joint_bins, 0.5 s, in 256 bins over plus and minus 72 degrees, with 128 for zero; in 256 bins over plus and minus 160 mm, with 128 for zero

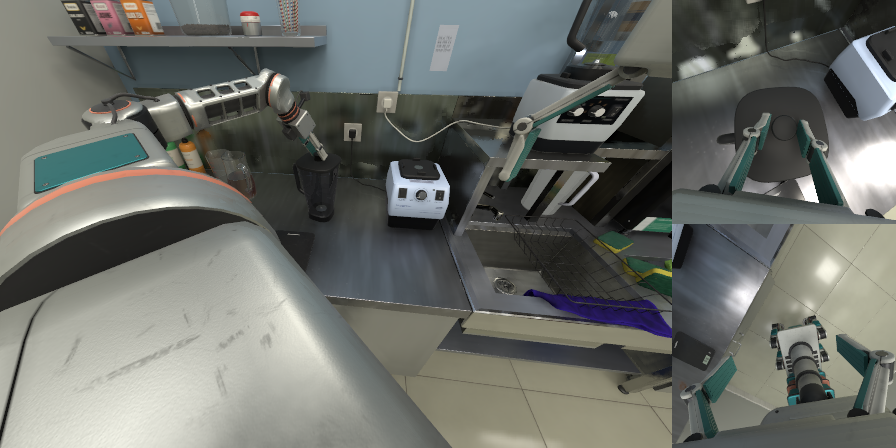R joints 129 2 -89 78 -95 123 -143, 416 52 1282, 0 0 -100, 0 -100 0, 144. L joints 40 97 -36 90 -108 71 -14, 531 729 1086, 55 9 -83, 15 -99 0, 43. Torso joints 325. Camera 94 67 1421, 47 60 -65, 78 -62 0

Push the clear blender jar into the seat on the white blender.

128 128 128 128 128 128 128 255 128 128 128 128 129 128 128 123 128
